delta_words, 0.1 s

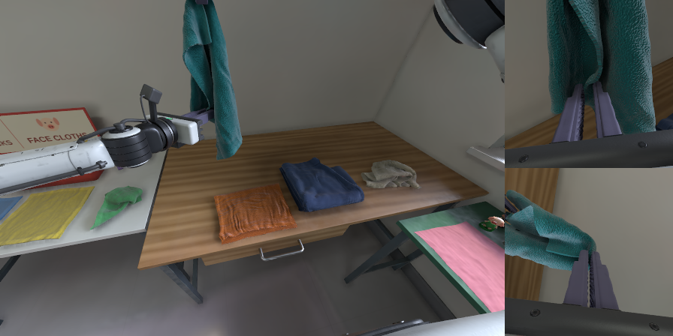R -103 -37 484, -28 58 77, -19 -82 55, 4. L -137 220 491, 33 17 93, 94 0 -34, 14. Base. Head -12 42. Camera 1371, 0 67 74, 100 0 0

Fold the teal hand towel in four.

R right 0 tipaway 0 close 3 L left 2 down 3 near 2 tipaway 0 B500500500 E501500
